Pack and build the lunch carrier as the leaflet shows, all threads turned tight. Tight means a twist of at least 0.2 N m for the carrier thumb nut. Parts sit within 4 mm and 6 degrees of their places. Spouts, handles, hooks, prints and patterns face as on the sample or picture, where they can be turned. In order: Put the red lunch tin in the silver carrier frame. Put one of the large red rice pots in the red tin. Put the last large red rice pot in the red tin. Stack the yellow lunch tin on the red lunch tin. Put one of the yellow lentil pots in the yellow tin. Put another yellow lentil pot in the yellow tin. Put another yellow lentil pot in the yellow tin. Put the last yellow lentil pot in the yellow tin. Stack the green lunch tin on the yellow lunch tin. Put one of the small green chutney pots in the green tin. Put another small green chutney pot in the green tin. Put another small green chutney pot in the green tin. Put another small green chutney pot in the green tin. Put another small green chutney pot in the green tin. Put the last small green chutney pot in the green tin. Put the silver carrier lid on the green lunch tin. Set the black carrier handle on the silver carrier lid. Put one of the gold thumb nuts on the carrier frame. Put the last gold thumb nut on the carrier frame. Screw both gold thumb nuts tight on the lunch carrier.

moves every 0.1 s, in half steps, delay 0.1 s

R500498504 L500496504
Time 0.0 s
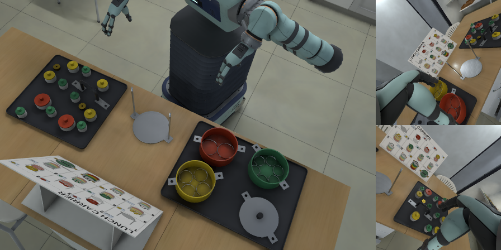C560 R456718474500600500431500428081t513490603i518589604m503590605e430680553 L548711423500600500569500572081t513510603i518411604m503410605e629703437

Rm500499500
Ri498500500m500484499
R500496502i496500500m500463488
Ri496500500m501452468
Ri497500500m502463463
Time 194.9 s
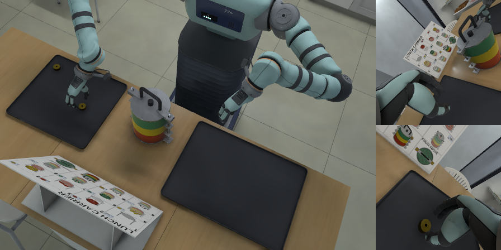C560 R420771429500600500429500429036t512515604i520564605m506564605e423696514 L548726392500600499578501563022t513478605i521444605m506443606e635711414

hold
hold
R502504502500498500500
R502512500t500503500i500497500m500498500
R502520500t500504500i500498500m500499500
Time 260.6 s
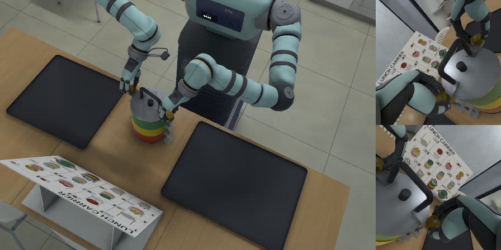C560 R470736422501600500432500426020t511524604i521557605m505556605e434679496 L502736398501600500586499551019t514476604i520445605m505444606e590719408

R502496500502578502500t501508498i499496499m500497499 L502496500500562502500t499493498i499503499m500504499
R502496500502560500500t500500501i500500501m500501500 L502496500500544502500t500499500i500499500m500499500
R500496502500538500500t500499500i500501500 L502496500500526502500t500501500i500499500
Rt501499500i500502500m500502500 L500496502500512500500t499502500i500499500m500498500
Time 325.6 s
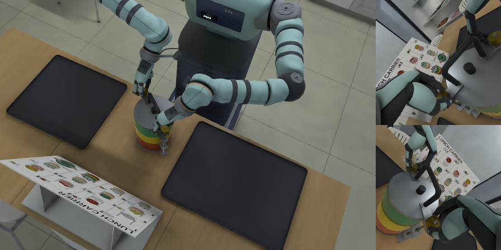C560 R481736421500600500446500416019t513525604i519557605m505555604e438678490 L499736384500600500592500538018t522474603i521443606m504444605e592703407

R502496502500520500500 L502496504t494483495i498509497m500509497
R502496500500536500500 L502498504t497472489i497514496m500514495
R504498498500546500500 L502498502t500468485i497515495m500517493
R504496498500550502500 Lm500517493
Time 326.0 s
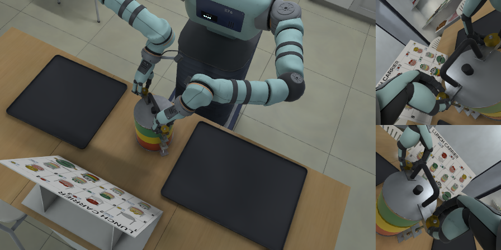C560 R481736421501600500435500424019t511525604i519557605m505555604e440677487 L499736385500600500593501537016t519473604i520446605m505443605e593703407

R502496500500546502500 Lt499473486
R502496500500540500500t504517494i499491497m500493497 Lt497476488
R502498500500532500500t502506498i500497499m500497499 Lt496478489i499510496m499516493
R502496502500522500500t500499500i500501500m500501500 Lt496488495i499506498m500509497
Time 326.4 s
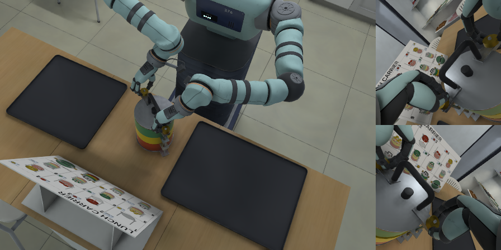C560 R481736420500600500413500451019t510525604i520557605m505556604e447674481 L498736385500600500593501537001t523463601i519451603m505446604e592703407

Rt500498500i499502500m500501500 Lt498496498i500502499m500503499
Ri499502500m500502500 Lt500501500i500499500m501499500
R502498502t500498500m500502500 Lt500504501i500497500m500497500
Ri500501500 Lt499505501i500497500m500497500
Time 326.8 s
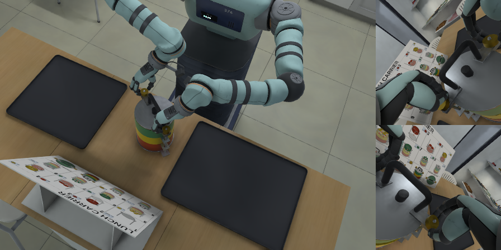C560 R481736420500600500408500460023t510523604i519559605m505557604e449674479 L499736385500600500593500537000t524461600i519451603m505446604e592703407

Rm499500500 Lt499505501i500497500m500497500
R502496502500502500500m500499500 Lt499507502i500496501m500497500
Lt498508502i500498501m500499500
Lt498509502
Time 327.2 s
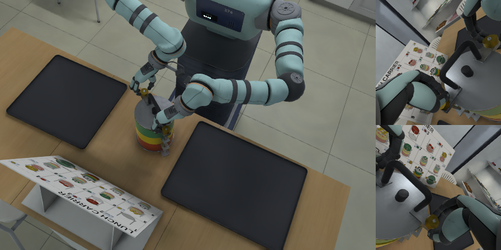C560 R481736421500600500408500461025t510522604i519560605m505558605e449674479 L499736385500600500593501537006t525463600i519447604m505442604e592703407

Lm500501500
Lt498505501
Lt498503501
hold
Lt498501501
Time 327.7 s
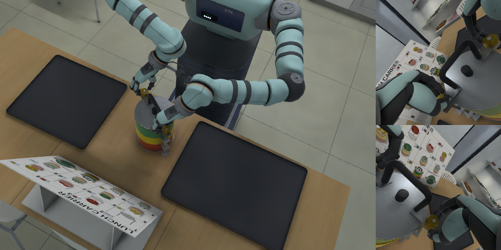C560 R481736421500600500408500461025t510522604i519560605m505557604e449674479 L499736385500600500593500537014t523472601i519447604m505443604e593703407

Lt498500501
Lt498499500
Lt498498500
Lt498497500
R500498498 L506496499t499497500
R500498496500496500500 L511496495500498500500
R502498498500482500500t501499500i500499500m500501500 L509496495500490500500t499498500
R502498500500464500500t502498500 L506498499500476500500t498498500
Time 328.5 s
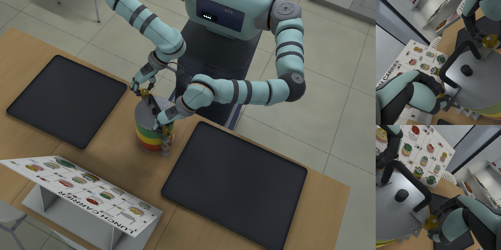C560 R481736420500600500409500459025t510522604i519560605m505557604e449674479 L500736385500600500593500537012t523469602i519446604m505442604e593703407

R500496502500442500500 L504498498500456500500t498498499i500501499
R500496502500426500500t502499501m500501501 L504496498500440500500
R500498502500424500500e449530547 L504496500500426498500t498498499i499502499m500503500
R502498502500434500500t501501501i501500500m500498501 L502498500500422500500t489502501i500499500m500502499e459458512
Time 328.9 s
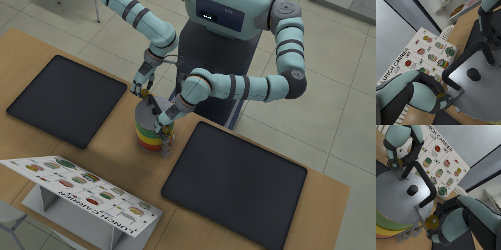C560 R481736420500600500432500426027t512520604i519560605m505558605e442676486 L500736385500600500578500563014t523469602i520445604m505441605e592699407

R502496502498452500500t501505500m500495500 L502496500498434500500t492491497i499505499m500508497
R502496502498468500500t501506500m500494500 L506496499498452500500t496479491i499510497m499513495
R504496500500484500500t501503499i500498500m500498499 L506496499498474500500t501473487i498512497m499515495
R506496501t501511496i499492498m500495497 L506496499498494500500m499515494
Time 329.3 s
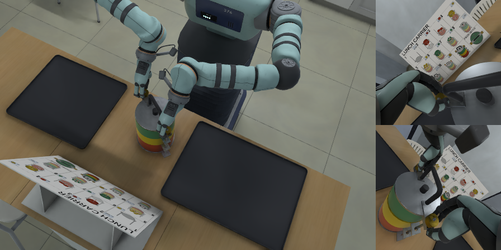C560 R480736420500600500466500406023t513523605i520561605m505556606e435680493 L499736385500600500539500592014t517470603i520447604m506441605e585691410

Rt502521492i498486497m500490495 L508496499500520500500t498481490i499508497m500515494
Rt503524490i498485496m499488495 L506496503502542500500t498488494i499511496m500511496
Rt504525489i498484496m499488495 L506494505500552500500
Rt505526488i498484495 L506494505500556500500i499512496
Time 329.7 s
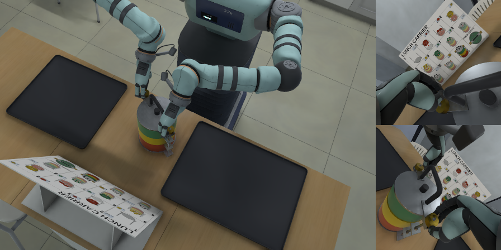C560 R480736420500600500468500405016t512528603i520559605m505553604e434680494 L500736383500600500549500587000t518455597i519450603m505451602e587693409

Rt506526488i497481494m500489495 L504494502500554502500t498492496i499511497m500506498
Ri497479494 L504496502500550502500t495518507i501499502m501495504
Rt506525488i497478493m501495499 L504496502500542500500m501493505
Rt506523489i497480494m501499500 L502496500500534500500t496519506i500497501m500490505
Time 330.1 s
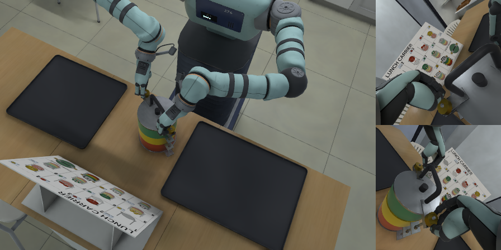C560 R480736420500600500468500405009t511531602i521560605m504544601e434680494 L500736384500600499579500561000t516456599i520450605m505454602e593698407

Rt506518492i497481495m501504503 L502500502500522500500t497526505i500492500m500490501
Rt506512496i497484496m500507504 L504502502502512500500t498527503
Rt505507498i497486497m500508504 Lt498529503
R504498502500504500500i496484496 L504502504500502502500t499520503i500504500m500505499
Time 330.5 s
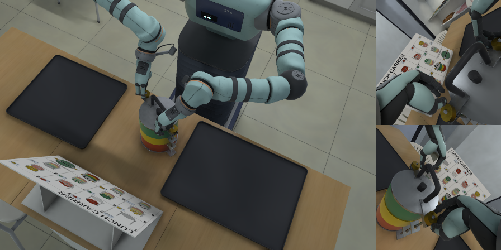C560 R480736420500600499468499405007t511533602i522562606m505544602e434680494 L500735383500600500588500547013t513468602i520443606m506442606e593700407

R502498502500522500500t505510496i496481495m500499500 L503504506t499516503
R502498502502540500500t505514494i496479494m500495498 L503504506
R506496501502550500500t505518492i497479494m500490495 Lt500511502
R508496501500552500500t504519491 Lt501509502
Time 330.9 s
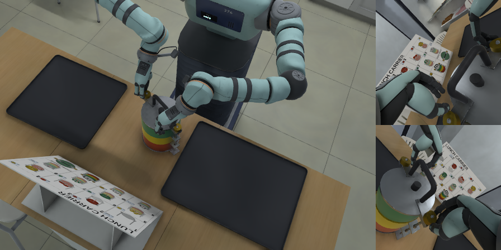C560 R480736420500600500454500411008t513533603i520559606m505547604e437679491 L500735384500600500589500546019t511479605i520447606m506447605e593701407

R506496501500550502500i498481494 Lt501505501
R506494499500546502500t502512494i499491497m499497499 Lt501501500
R506494499500540500500t500505498i499496499m499499500 Lt501498500
R504496498500532500500t500503500i499498500m500500501 Lt500496500
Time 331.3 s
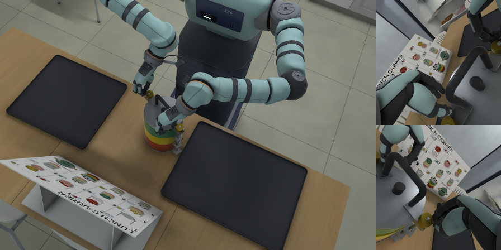C560 R481736420500600500425500434000t514542599i519547603m505543601e443676484 L500736384500600500589500546024t512484606i520447606m506447605e594701407

R502496500500522502500t500497502i500501501m500503502 Lt500493499
R502498500500512502500t500486504i501506501m501511503 Lt500495499i500496500m500496500
R502498502t499479504i501510501m501515503 Lt500500499i500493500m500494500
R502498502500502500500t499477504i501509501 Lt500502499i500494500m500494500
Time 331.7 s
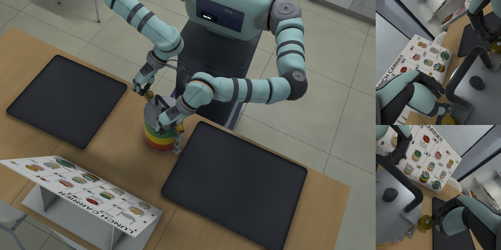C560 R481736419500600500415500448000t513541600i519550604m505546603e447675481 L500736384500600500589500546019t513479605i520447606m506447605e594701407

R504500502t500476504m500508501
Rt501477503
Rt502479503
Rt503481502
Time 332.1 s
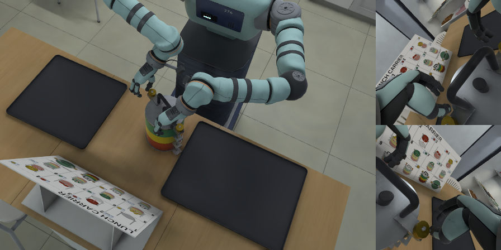C560 R480736419500600500414500448021t511525603i520558605m505559605e447675481 L500736384500600500589500546027t513481604i520441606m506441605e594701407

Rt504485501
Rt505490501
Rt506492500i500503500m500502500 Lt500502500i500497500m500498500
R504496502t506495500
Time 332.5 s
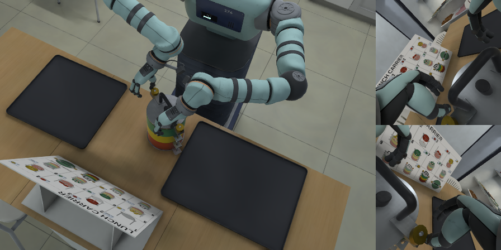C560 R481736420500600500415500448035t510511604i520559605m505559605e447675481 L500736384500600500589500546027t513481604i520441606m506441605e594701407

Rt507497500 Lt500502500i500498500m500498500
Rt506499500
Rt506500501
Rt506502501
Rt507503501
Rt507503500
